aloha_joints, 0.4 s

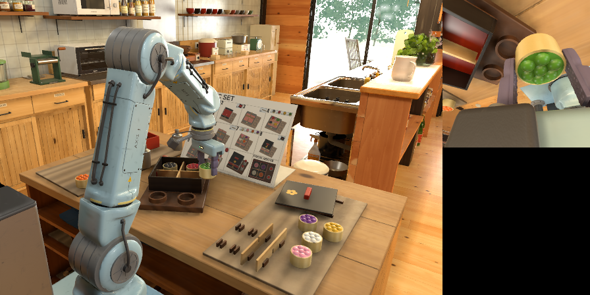R joints 3 12 14 113 -22 65 11, 463 61 136, 0 -1 -100, -27 -96 1, 49. Torso joints 401. Base. Camera -305 -529 563, 77 53 -36, 57 -82 2
[0.052, 0.212, 0.242, 1.975, -0.382, 1.131, 0.189, 0.68, 0.401, 0.000, 0.000, 0.000]

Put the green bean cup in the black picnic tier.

[-0.088, 0.343, 0.295, 1.828, -0.442, 1.155, 0.371, 0.64, 0.401, 0.000, 0.000, 0.000]
